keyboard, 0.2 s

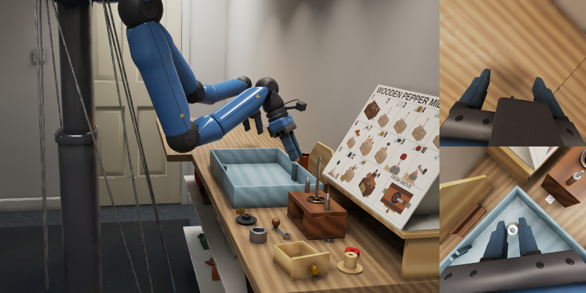R 245 361 1432, 42 88 -21, -43 0 -90, 22. L 168 425 2139, 26 94 21, 63 0 -78, 76. Base. Camera 505, 1 23 97, 100 -2 0

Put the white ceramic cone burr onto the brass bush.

R> x22 B -14 -3 -5.0
